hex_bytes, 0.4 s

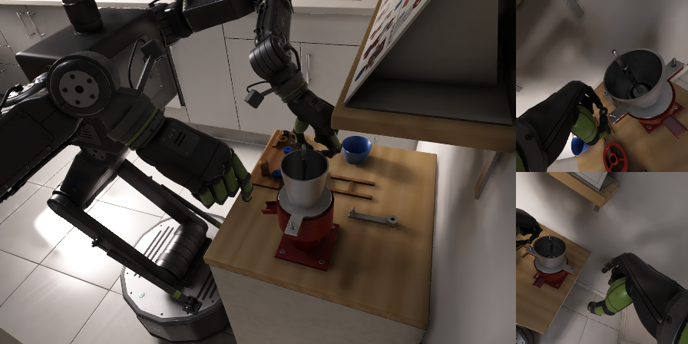R -94 363 362, 7 98 17, 93 0 -37, 46, tips 15 5 124, 15 89 126, 6 44 74, -10 40 66, -22 39 60. L 77 495 576, 0 100 1, -86 0 51, 7, tips 18 -31 107, 18 -61 108, 6 -45 64, -10 -43 57, -22 -41 53. Base. Camera 686, -7 68 73, 99 10 0

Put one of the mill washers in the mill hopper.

8068007FF80080080084A80080080080080080080080080080080080080080080080B7EF86F80E807815FFF800800800800800800800800800800800800800800800800800800
